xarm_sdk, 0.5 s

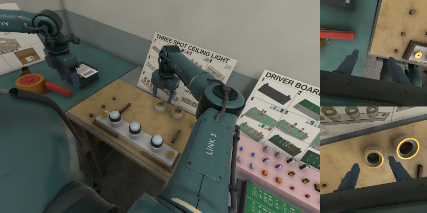R 564 2 72, -1 0 -100, 0 -100 0, 68. L 355 319 132, 0 0 -100, -1 -100 0, 68. Base. Camera 87 -194 512, 66 28 -70, 49 -86 13
right.set_servo_cartesian([563.8, 2.1, 72.0, 180.0, 0.4, -0.2])
right.set_gripper_position(524)
left.set_servo_cartesian([354.7, 319.3, 131.8, -179.9, -0.3, -0.6])
left.set_gripper_position(528)
base.move(0.0, 0.0, 0.0)

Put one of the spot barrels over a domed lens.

right.set_servo_cartesian([563.7, 2.7, 59.0, 180.0, 0.0, -0.2])
left.set_servo_cartesian([354.7, 319.0, 132.0, -179.9, -0.3, -0.6])
base.move(-0.2, 0.0, 0.0)
